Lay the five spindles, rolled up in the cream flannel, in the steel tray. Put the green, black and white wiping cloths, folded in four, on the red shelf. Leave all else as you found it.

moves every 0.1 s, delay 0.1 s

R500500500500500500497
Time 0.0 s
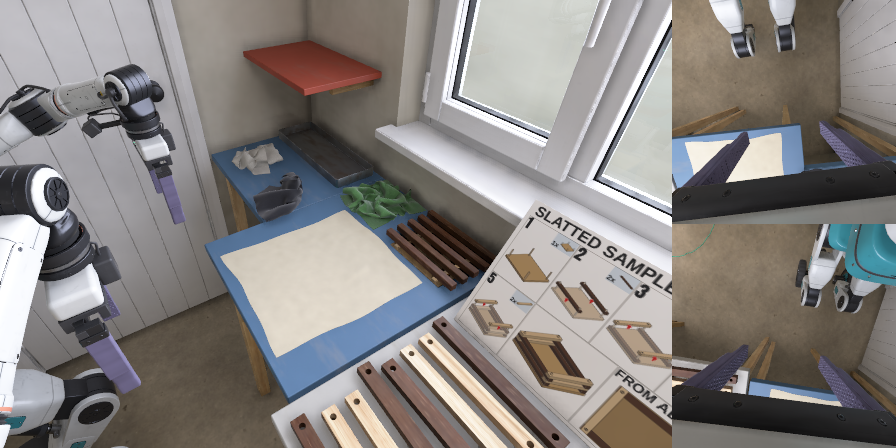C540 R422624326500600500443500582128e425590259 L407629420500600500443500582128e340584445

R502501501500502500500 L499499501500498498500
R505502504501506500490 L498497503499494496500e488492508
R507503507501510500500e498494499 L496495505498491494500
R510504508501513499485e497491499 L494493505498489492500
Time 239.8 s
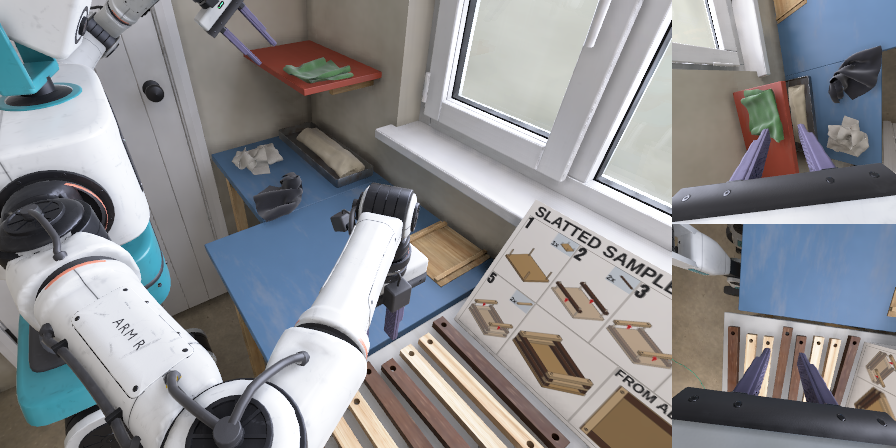C540 R517639339500600499585500553050e486570271 L454572511554577533434563459050e354559500

hold
hold
hold
R499500501502501501500 L498507498500504503500
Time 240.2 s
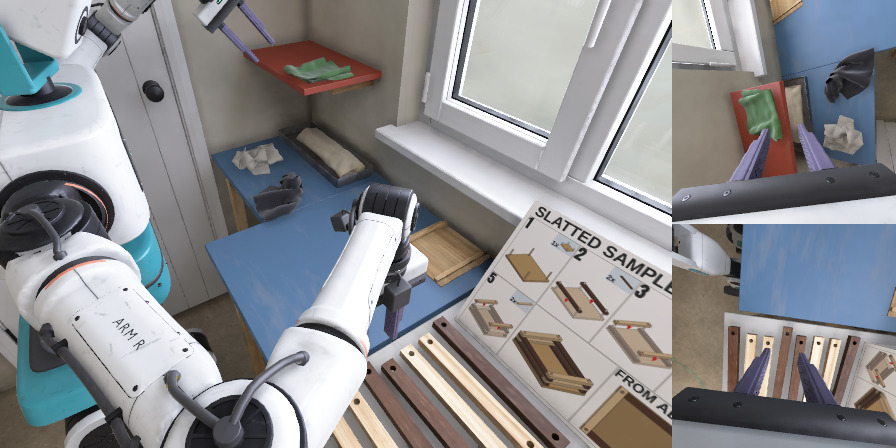C540 R517639339500600499585500553050e486570271 L453572511552579532433561458050e355558500

R498499503505501502500 L496515495501508506503
R497499505507501504500 L495521494502511508500
R497499506507501504500 L494525492502513510497
R497499506508501504500 L493528491501514511500
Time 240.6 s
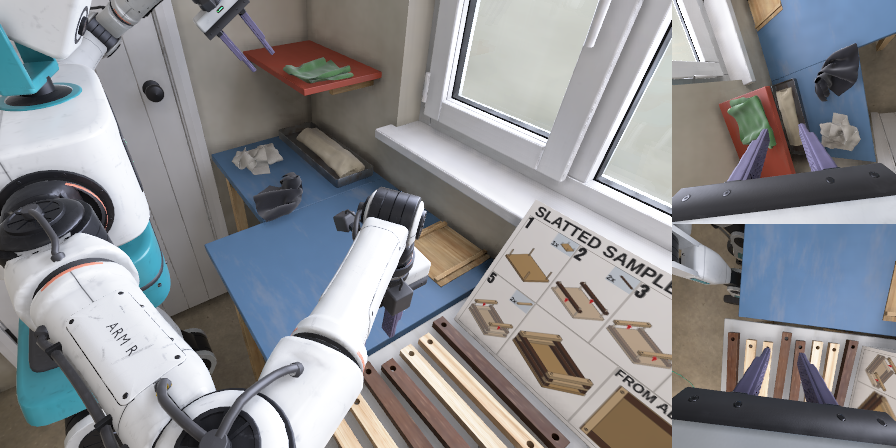C540 R516639340496600507585500552050e485570269 L451578509548583527423555469053e354559500

R496499506508502505500 L492528491502515511493
R496498506508502505500 L492527491502515511500
R496498506508501504500 L493526491502514511500
R496499506509501504500 L493527491501514511500
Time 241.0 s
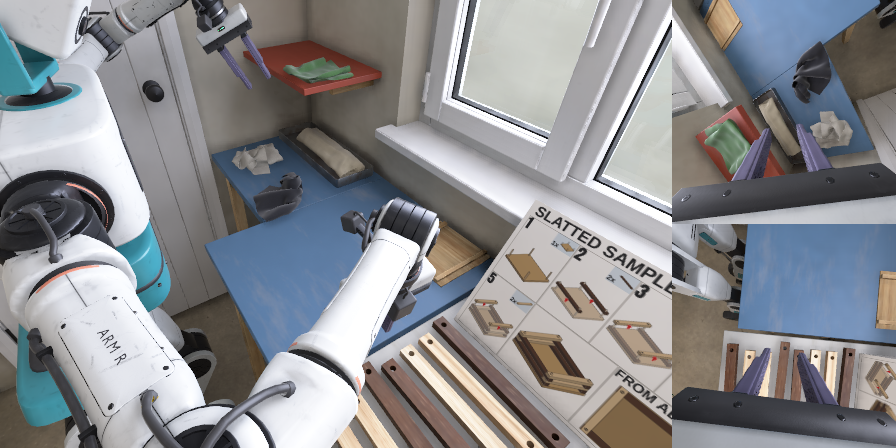C540 R514638343490598517587500550050e482571266 L448589505540589521411544486046e354561500

R496499506508501505500 L492527492501515511500
R496498506508502505500 L492527492502515510500
R496498507508502505500 L493527492502514510503
R496498506508501505500 L494527493501514510500
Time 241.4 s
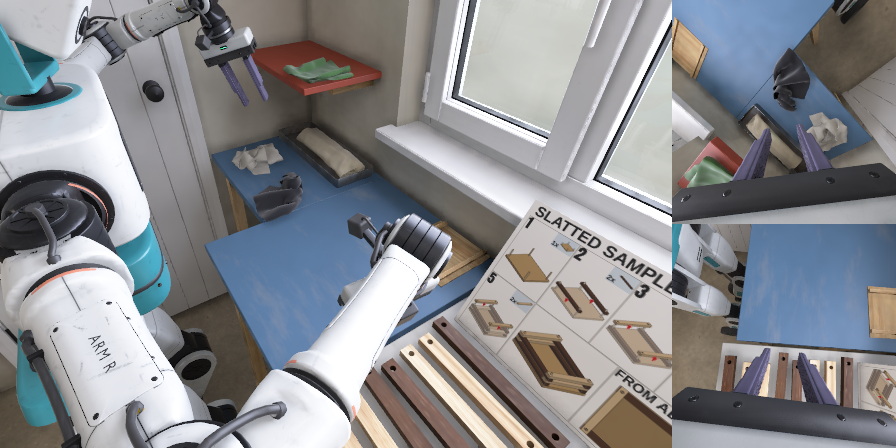C540 R513637345484594529588500548050e480571264 L445601502530594515405529508046e355563501

R496498507509501504500 L496526494501515510500
R495498508510502504500 L500527497501516508500e508503501
R494498509510502505500 L503528499500517507495e507504501
R494498510511502506500 L505528500499517506500e508506501
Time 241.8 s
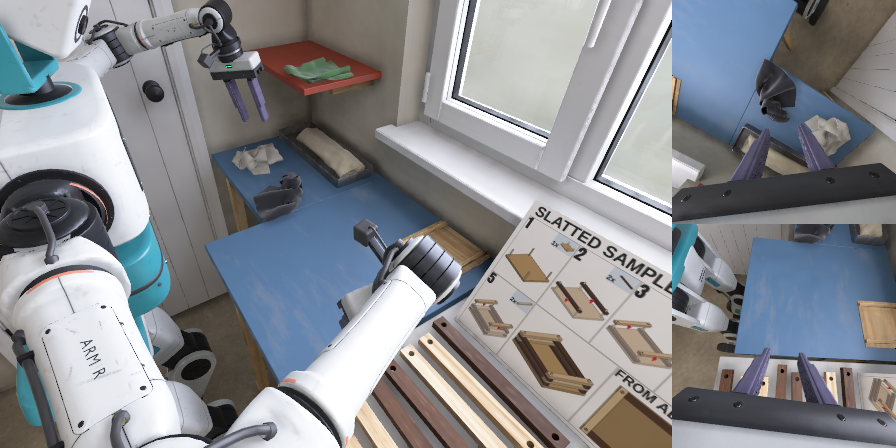C540 R510636349478587544589499546050e478571262 L444614499518598511407514534049e359565501

R494498511511502505500 L505528500499517506500e511505500
R494498510511502505500e495502496 L505527501499517506505e512506500
R494497510511502505500 L505527501499517505500
R494497510511502505500 L505528501499517505500
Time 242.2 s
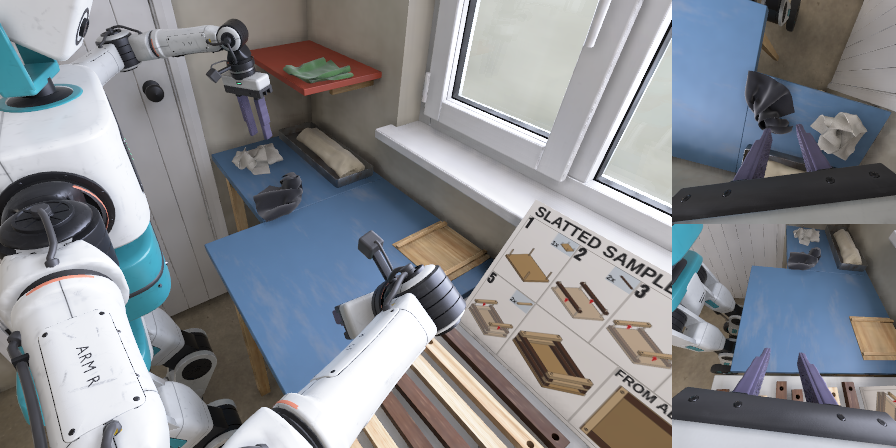C540 R508635353473577558590499543050e475572260 L446626499510599505418506557044e364568501

R493498510510501505500 L505529500500517506500
R493497511511502505500 L505530500500515505500
R492498512512502506500 L505534501499513504500
R491499514513502506500 L505538502499510503500
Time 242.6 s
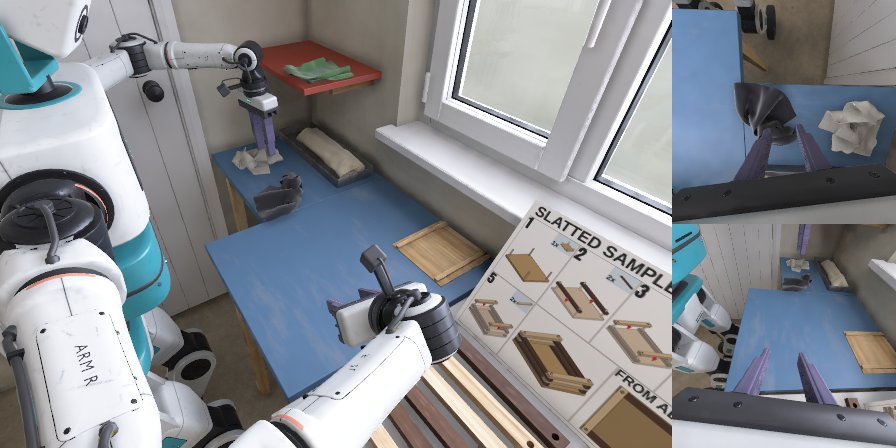C540 R505634357469566569591500541050e474572259 L448638499504600502432501573044e370572501

R491500515514502506500 L504540502499507502500
R493500512511502504500 L503533501500505501500
R496499508507502503500 L502522501500503501500
R497499504 L501510501
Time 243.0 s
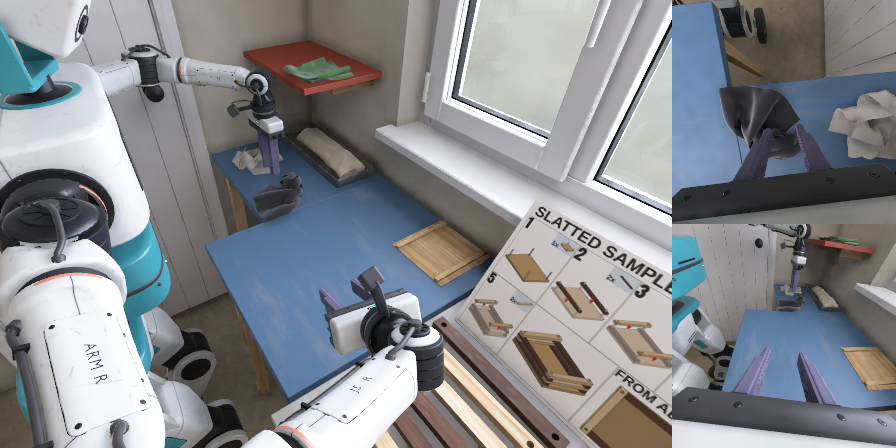C540 R501634363467548581593500538050e474573260 L450655500500600500442500581044e375578500

R499500501501500500500
hold
hold
L500504500
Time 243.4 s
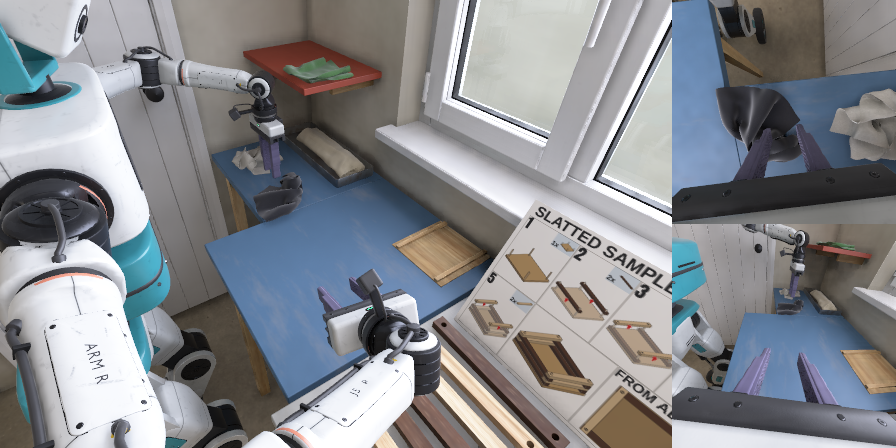C540 R501634364467547582593500538050e475573260 L450657500499600500442500582044e376579500

L501510500
L501515500
L501517500500501499500
L500518500
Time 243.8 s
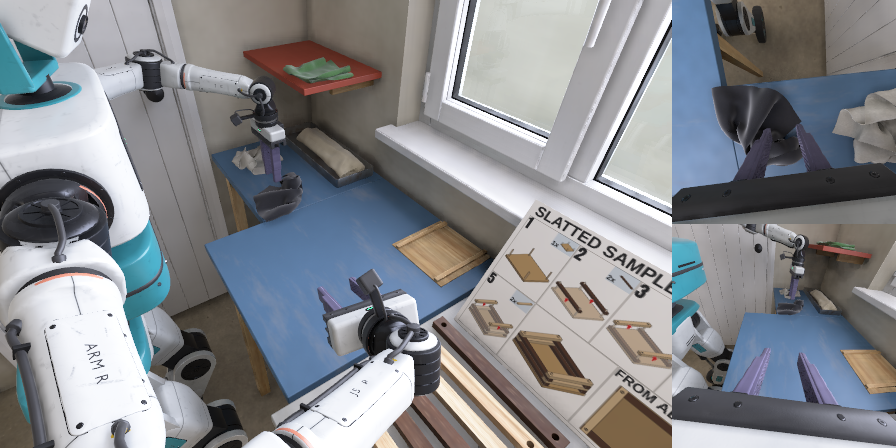C540 R501634364467547582593500538050e475573260 L450662500500600500442500582044e377580500

L500518500
L500518500
L501517500
L500513500
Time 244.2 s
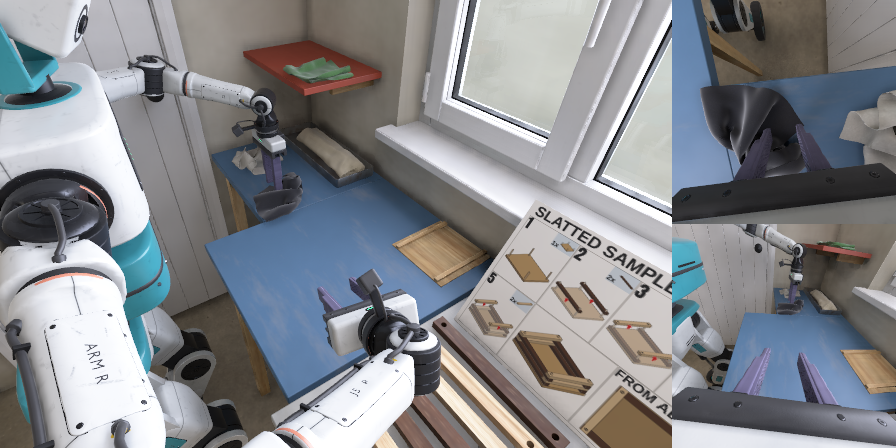C540 R501634364467547582593500538050e475573260 L450669500500600500443500582044e377583499

L500508500
L500504500
hold
hold
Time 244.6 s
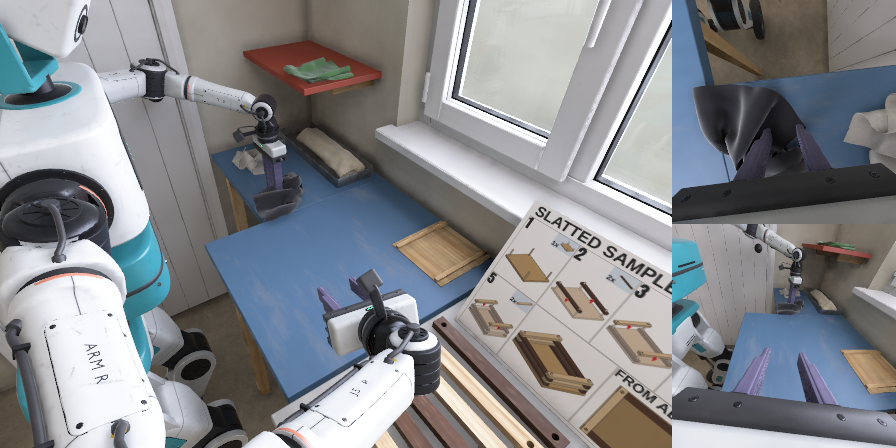C540 R501634364467547582593500538050e475573260 L450673500500600500443500582044e378585499

hold
L500501500
L500502500
L500502500
L500502500
L500502500
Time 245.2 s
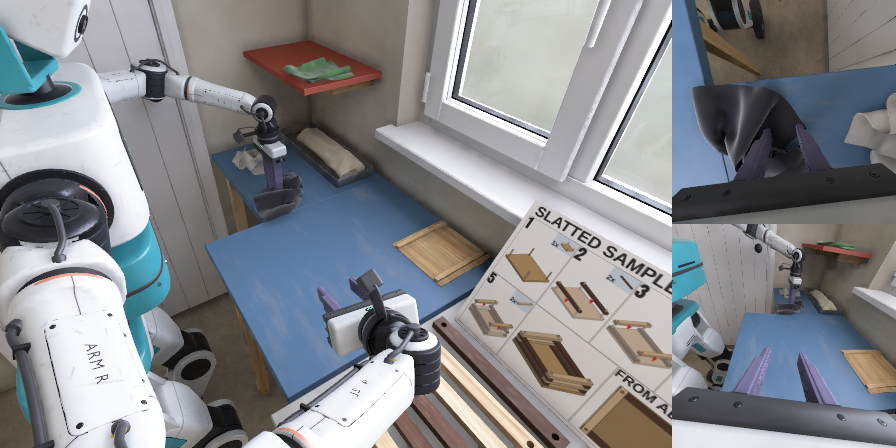C540 R501634364467547582593500538050e475573260 L450673500500600500443500582044e378585499

L500502500
hold
hold
L500502500500500500493
hold
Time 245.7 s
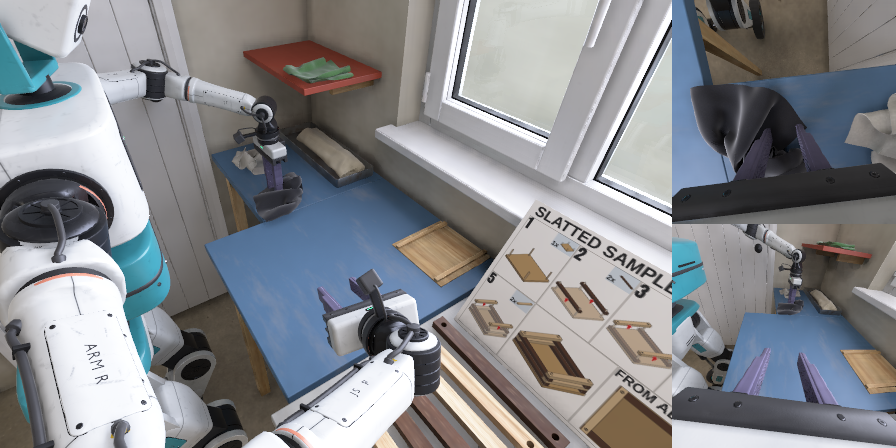C540 R501634364467547582593500538050e475573260 L450674500500600500443500582044e378586499

L500503500
hold
L500503500500500500496
hold
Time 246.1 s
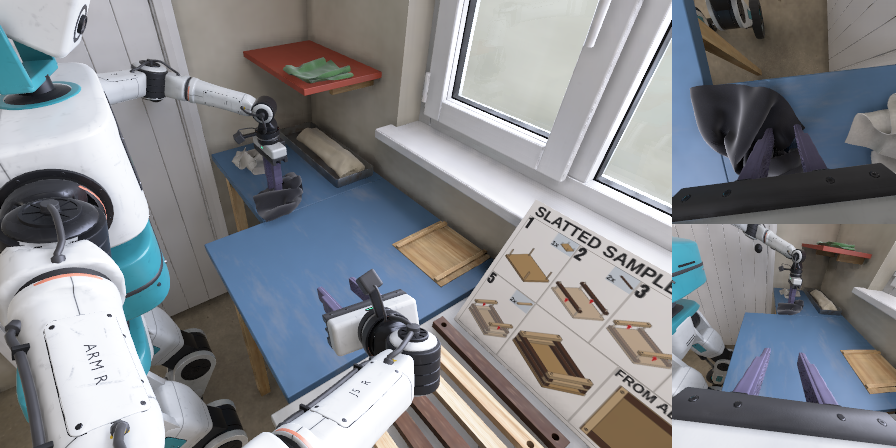C540 R501634364467547582593500538050e475573260 L450674500500600500443500582034e378586499

hold
L500504500
L500504500500500500494
hold
L499503499
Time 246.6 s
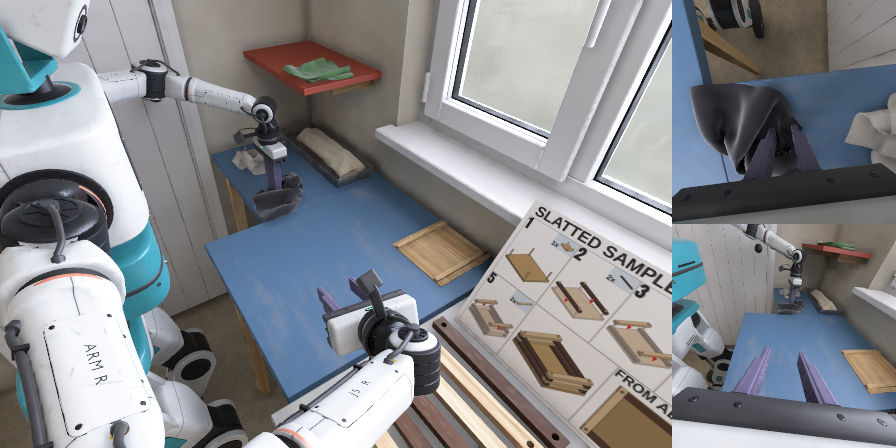C540 R501634364467547582593500538050e475573260 L451674500500600501443500582028e378586499

hold
L499503500499500500496
hold
L499504500
hold
L499504500500500500494
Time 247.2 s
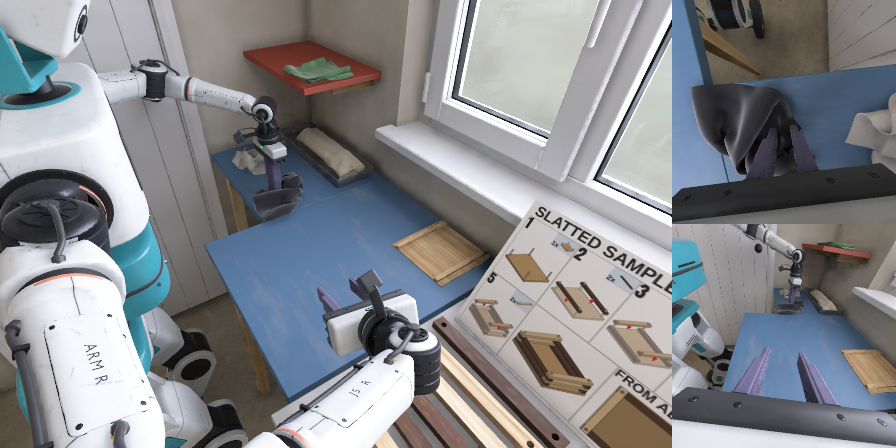C540 R501634364467547582593500538050e475573260 L451674500501600500443500582024e378586499

hold
hold
hold
L500504500500500500495
hold
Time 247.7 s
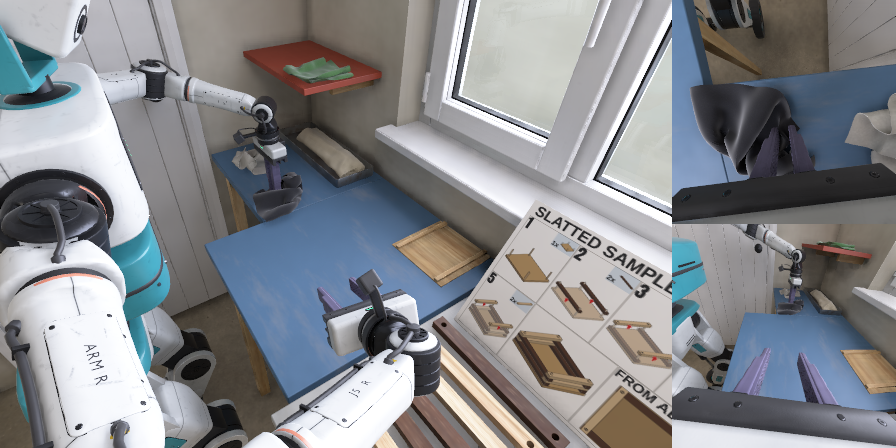C540 R501634364467547582593500538050e475573260 L451674500501600500443500582018e378586499

hold
hold
L499503499499500500496
hold
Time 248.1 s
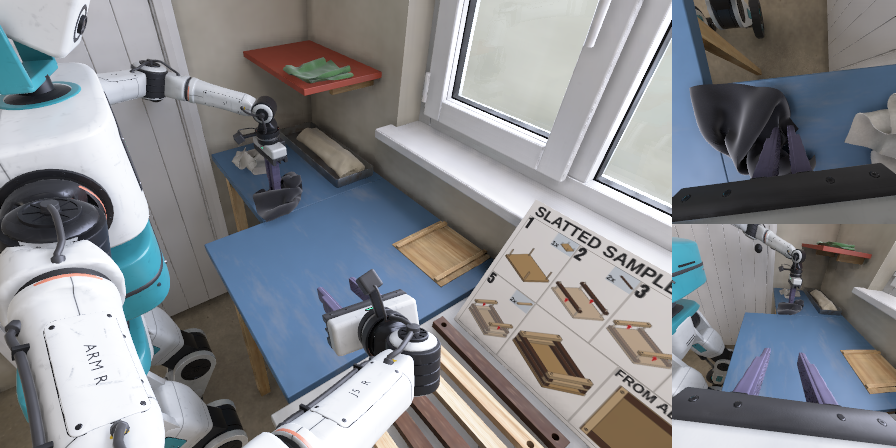C540 R501634364467547582593500538050e475573260 L451674500501600501443500582010e378586499

L499504500500500500497
hold
hold
hold
L499504500500500500495
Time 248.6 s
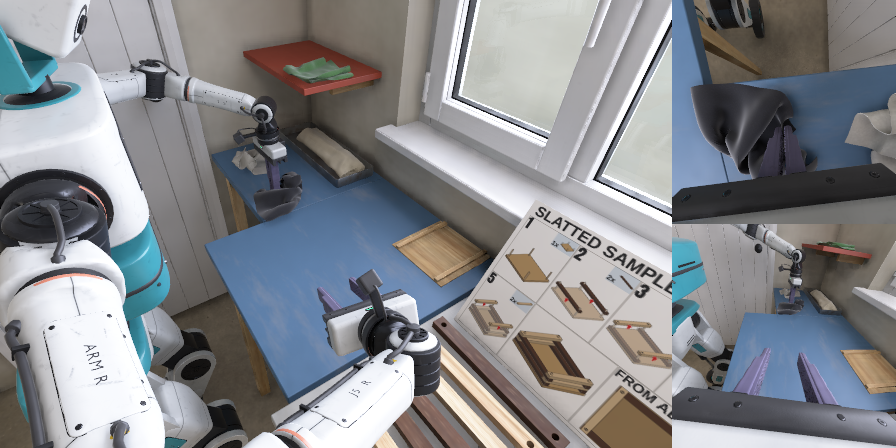C540 R501634364467547582593500538050e475573260 L451674500501600500443500582005e378586499

hold
hold
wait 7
L500493498
L500485496
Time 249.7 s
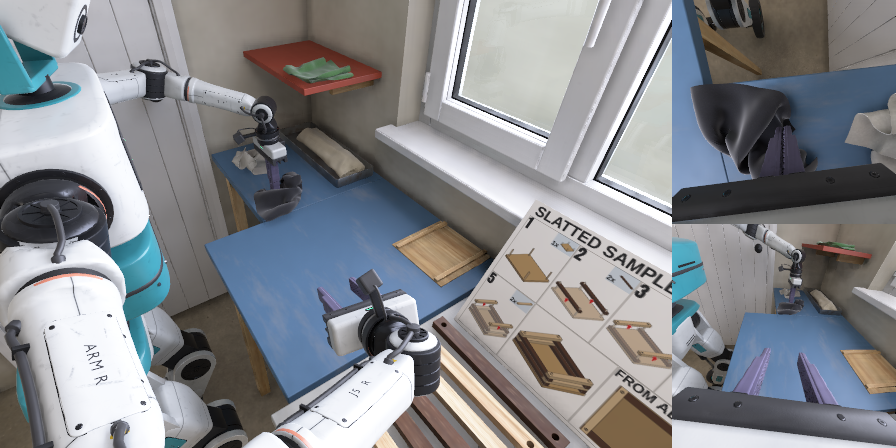C540 R501634364467547582593500538050e475573260 L451674500501600501443500582002e378586499

L501474494499500500500
L500467493499500501500
L501464493
L501465493
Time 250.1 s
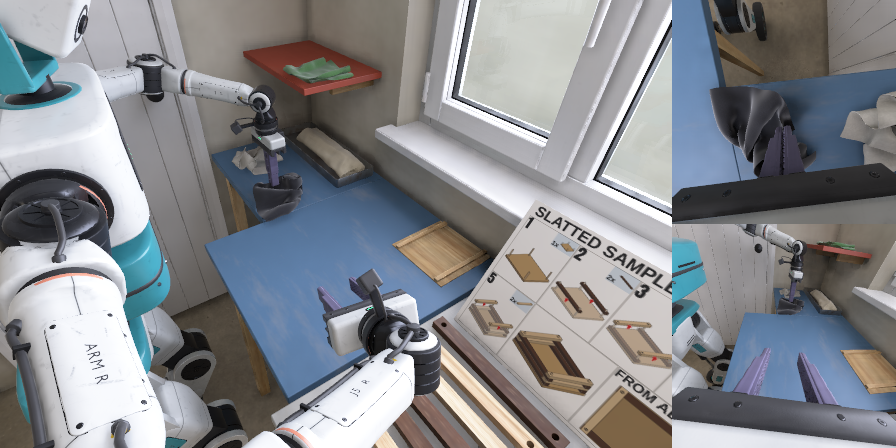C540 R501634364467547582593500538050e475573260 L451664498501600500443500582002e376582500

L501465491500498500500
L501465489500496500500
L502467487500493500500
L503467485500491499500
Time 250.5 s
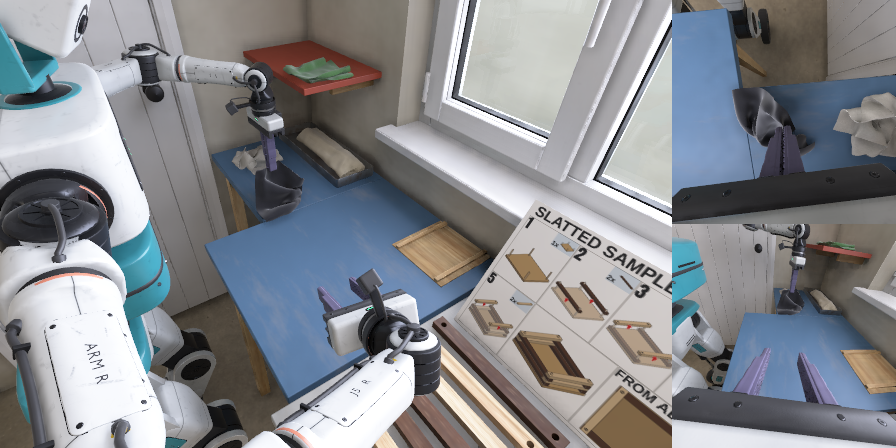C540 R501634364467547582593500538050e475573260 L451648494501600500440500580002e376577500

L503468485500490499500
L503468485500490498500
L503467485500490498500
L503467484500490499500
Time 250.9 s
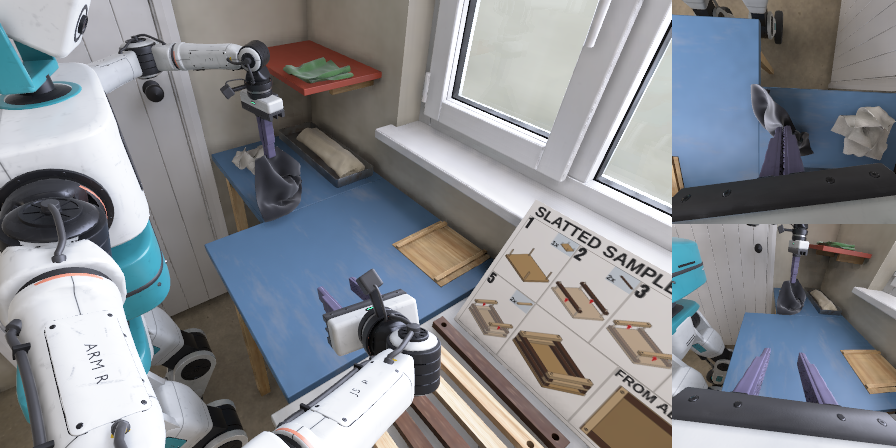C540 R501634364467547582593500538050e475573260 L452634488503600501429501571002e377572500

L503468484500490499500e508485498
L503468485500490498500e506483498
L503467485501490498500
L503468485501490499500
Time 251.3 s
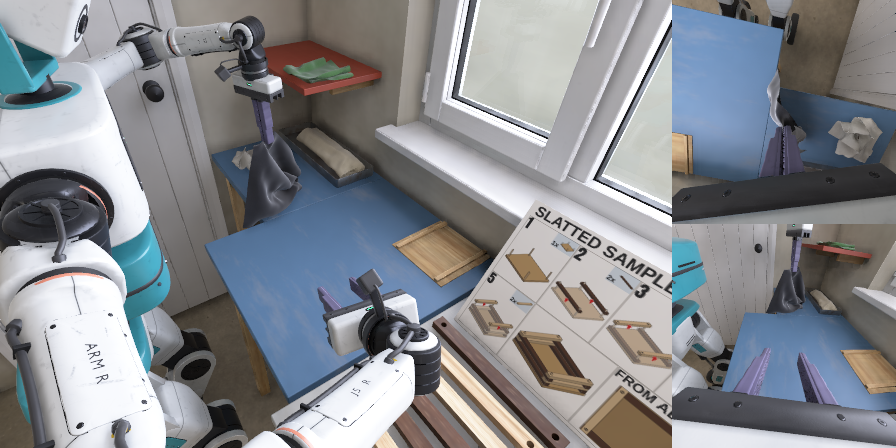C540 R501634364467547582593500538050e475573260 L454619481505600502419503559002e379566500

L504469484500490499500
L504472483499489498500
L505476481499487498500
L506480479499485498500
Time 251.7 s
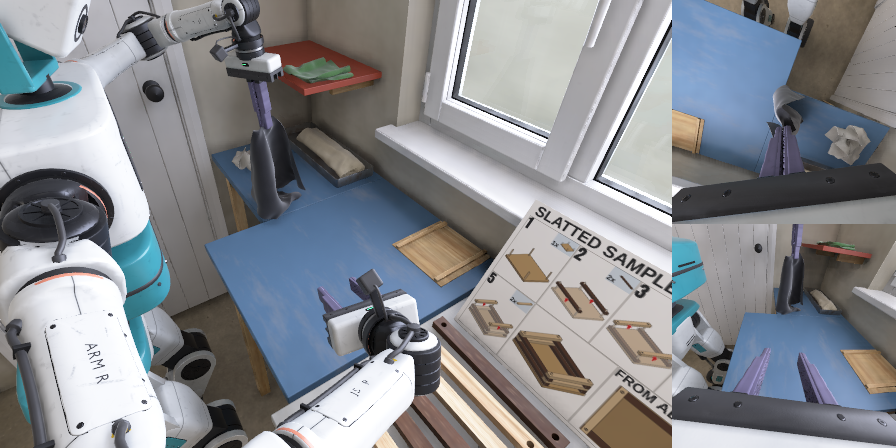C540 R501634364467547582593500538050e475573260 L455606474507600504411505546002e384560498

L507482477499484497500e509480493
L506483478499484497500e506478493
L506483478499485497500e510483492
L506483477498485497500e512488492
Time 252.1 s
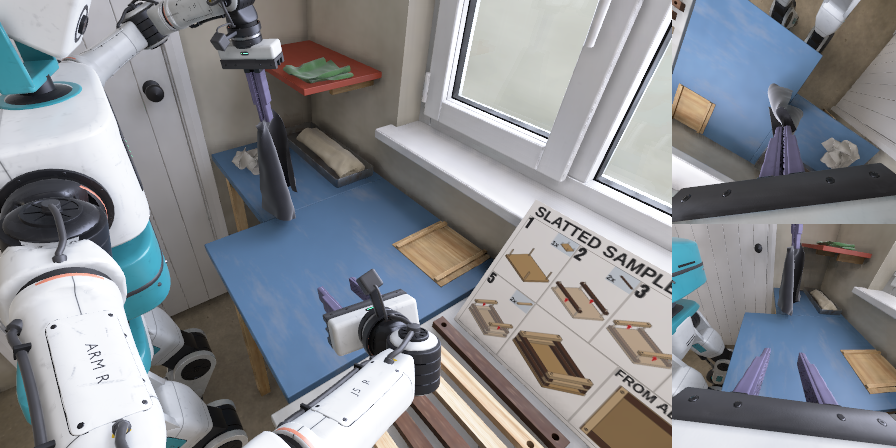C540 R501634364467547582593500538050e475573260 L458598465510599505404508526002e388552495

L506483477498484497500e512487491
L506483477498484498500e513485489
L506483478499484498500
L506483478499484497500
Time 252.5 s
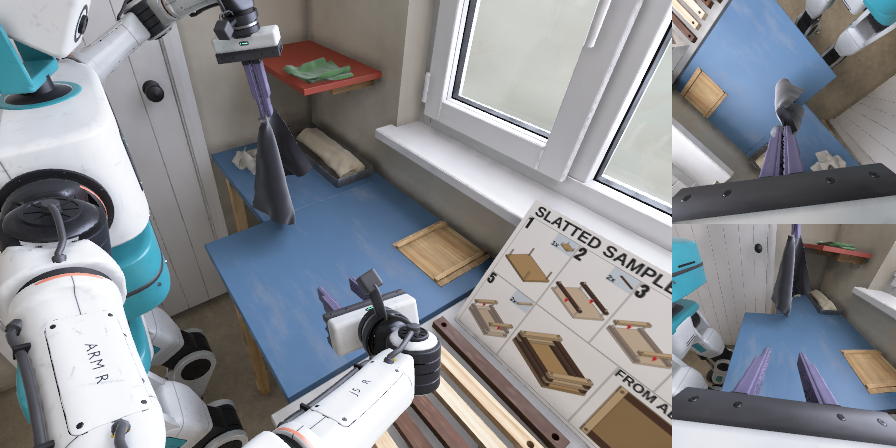C540 R501634364467547582593500538050e475573260 L461590454513599506401513500002e394546491

L506483478499485497500e508478486
L506483478498485497500e506474484
L507483478498484497500
L506483477499484497500
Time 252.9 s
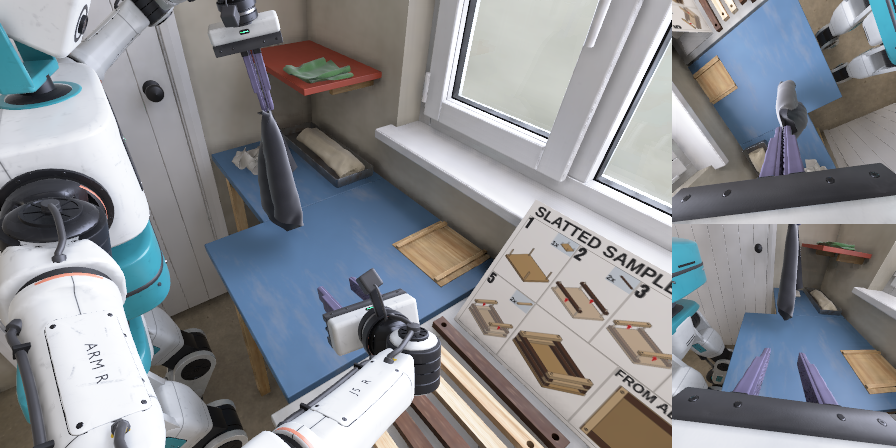C540 R501634364467547582593500538050e474573260 L464582445515599508404516476002e398537485

L506483478499484497500
L506483479499485497500
L505487483499488498500
L503492489499492498500
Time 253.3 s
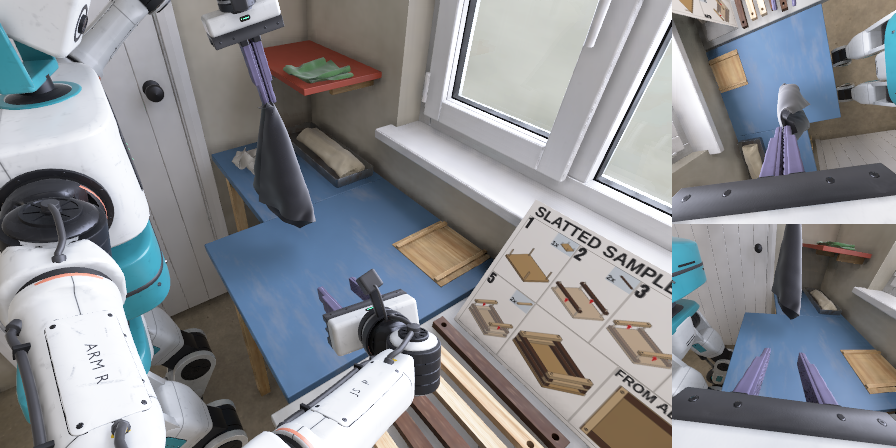C540 R501634364467547582593500538050e475573260 L467575435517598510413520454002e403530477

L501496495
hold
hold
hold
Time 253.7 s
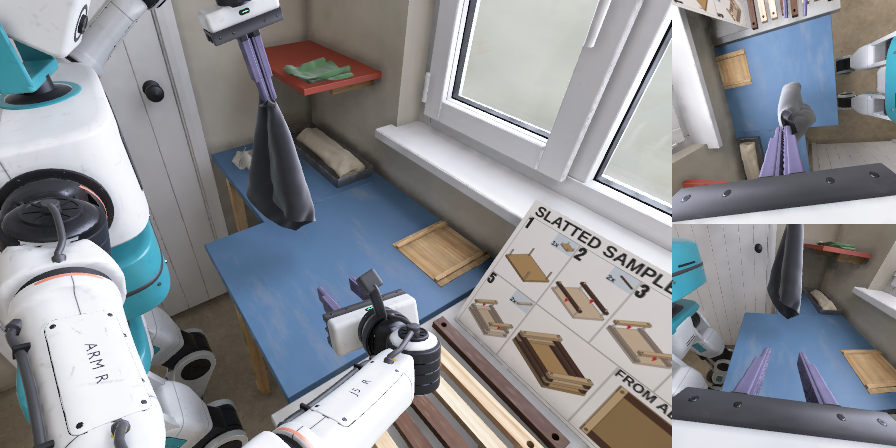C540 R501634364467547582593500538050e475573260 L467572432518598511417521448002e404528475

hold
hold
hold
hold
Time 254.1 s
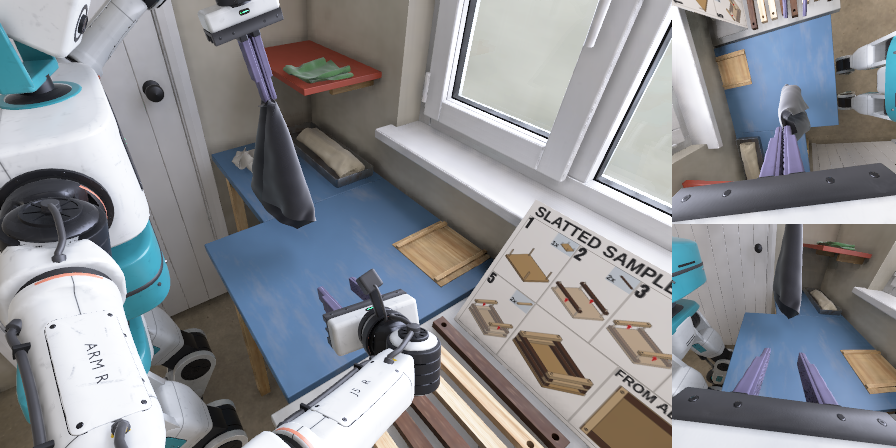C540 R501634364467547582593500538050e475573260 L467573432518598510417521448002e404528475

hold
hold
hold
hold
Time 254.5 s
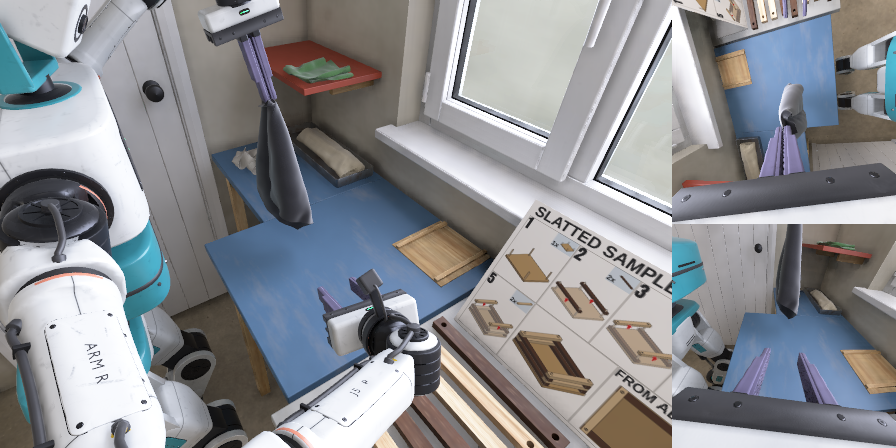C540 R501634364467547582593500538050e475573260 L467573432518598510417521448002e404528475

hold
hold
hold
hold
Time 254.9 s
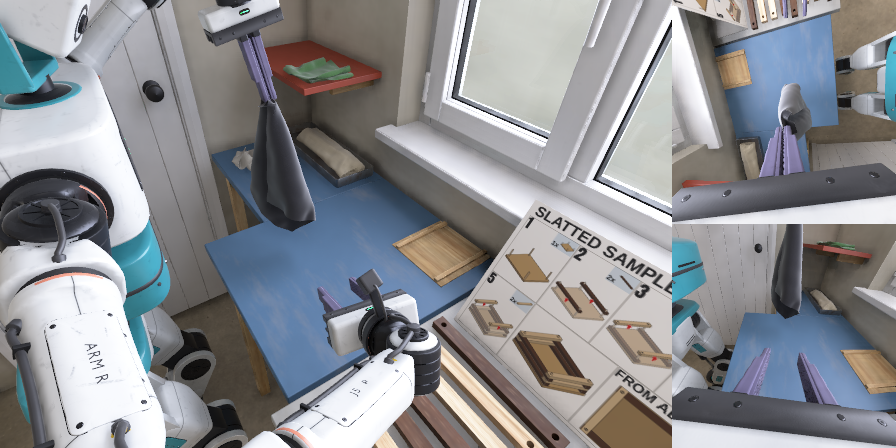C540 R501634364467547582593500538050e475573260 L467573432518598510417521448002e404528475

hold
hold
hold
hold
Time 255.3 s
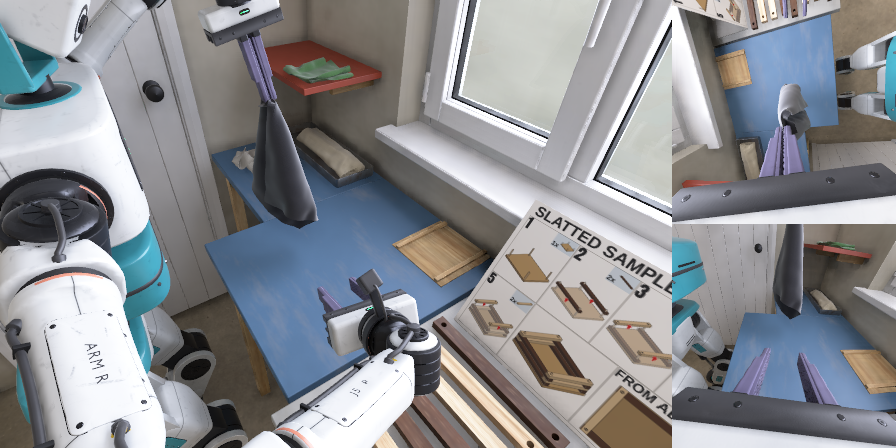C540 R501634364467547582593500538050e475573260 L467573432518598510417521448002e404528475

hold
hold
hold
hold
